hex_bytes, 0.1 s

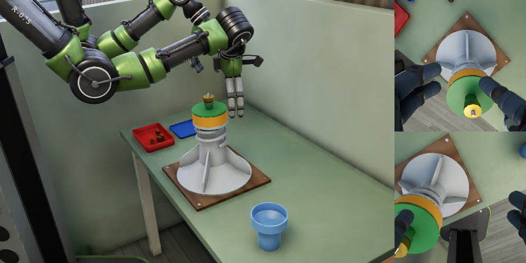R 61 452 995, 0 100 0, 8 0 -100, 107, tips 0 -62 146, 12 61 147, -12 61 147. L 2 411 1185, 0 100 0, 92 0 -39, 42, tips 0 30 145, 12 -29 147, -12 -29 147. Base. Camera 759, -4 47 88, 100 8 0

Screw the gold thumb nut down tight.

8799008A48047F89595158008317FF8007E58008007D87FF72684E833800800800AAF800800800800800800800800800800800800
